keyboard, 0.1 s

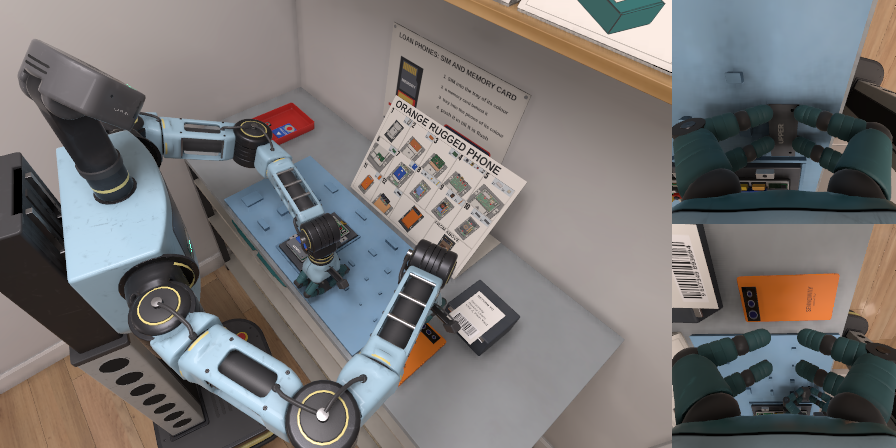R 163 788 373, 0 100 0, -79 0 -62, 22, tips 19 -19 109, 19 19 109, -19 19 109, -19 -20 109. L -29 893 520, 0 100 0, -79 0 -62, 17, tips 19 16 109, 19 -17 109, -19 -17 109, -19 16 109. Base. Camera 900, 0 78 63, 100 -1 0

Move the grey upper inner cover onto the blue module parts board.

R> x1 L> z5 thumb 0 1 0 index 0 -1 0 middle 0 -1 0 ring 0 1 0
